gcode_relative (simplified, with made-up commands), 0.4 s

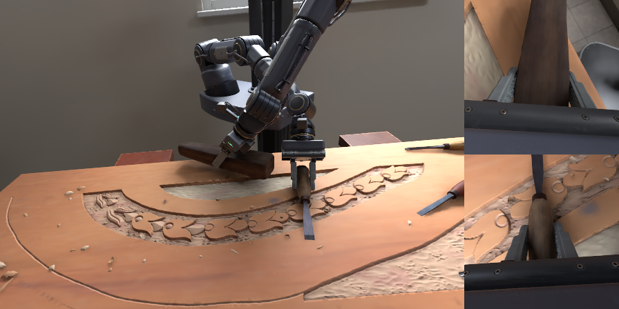R 381 482 820, 57 41 -71, 58 -82 0, 34. L 434 237 848, 16 -59 -79, -97 -26 0, 65. Camera 894 757 1252, -60 -63 -50, -69 72 -8

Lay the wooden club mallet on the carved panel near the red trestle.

T1 G91 G1 X0.0 Y0.0 Z0.0 A0.0 B0.0 C0.0 S0.0
T2 G91 G1 X-3.7 Y-1.0 Z-18.2 A-0.2 B-0.1 C-0.1 S54.8
